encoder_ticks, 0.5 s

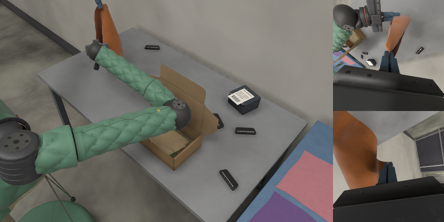R joints 81 22 -84 116 37 -47 53, 702 251 223, 48 76 -44, -84 54 0, 2. L joints 115 53 -91 103 116 -86 8, 750 233 437, 10 -33 -94, 71 69 -17, 3. Torso joints 621. Base. Camera 25 -889 1052, 51 48 -72, 69 -72 1
2971,2296,1091,3364,2472,1516,2648,2,3358,2652,1010,3214,3368,1069,2140,3,621,0,0,2048

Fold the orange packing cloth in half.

3035,2339,1069,3418,2596,1455,2643,0,3380,2621,976,3196,3380,1053,2294,6,619,0,0,2048
